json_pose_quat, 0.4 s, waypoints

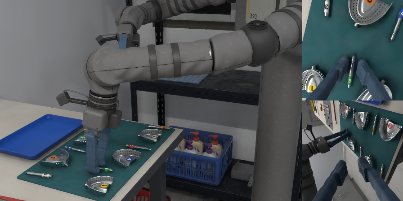R 563 -97 1000, 44 75 -50, -25 -43 -87, 22. L 743 162 858, 14 -13 -98, -69 -72 0, 17. Camera 958 945 1323, -40 -84 -36, -90 44 -3
{"right": {"position": [0.563, -0.097, 1.000], "rotation": [0.484, -0.836, 0.223, -0.131], "gripper": 0.022}, "left": {"position": [0.743, 0.162, 0.858], "rotation": [0.034, 0.923, -0.373, 0.088], "gripper": 0.017}}

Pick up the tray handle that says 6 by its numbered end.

{"left": {"position": [0.743, 0.162, 0.853], "rotation": [0.033, 0.923, -0.373, 0.088], "gripper": 0.005}}
